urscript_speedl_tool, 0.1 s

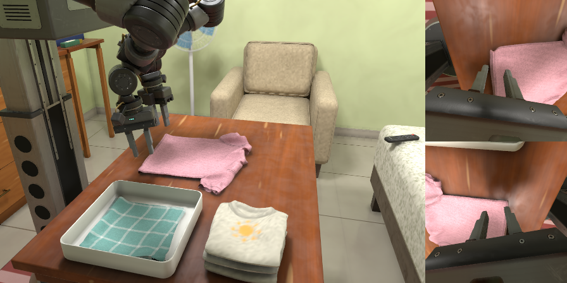R -199 433 833, 17 99 -2, -98 16 -8, 33. L -177 436 1051, 16 99 -4, 87 -16 -47, 33. Camera 510, 0 44 90, 100 0 0

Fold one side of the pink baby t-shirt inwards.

speedl(in_tool([0.057, -0.094, -0.004, -0.19, -0.07, -0.46]), a=5) # right
rq_move(178) # right
speedl(in_tool([-0.074, 0.039, -0.015, 0.14, -0.09, 0.56]), a=5) # left
rq_move(178) # left
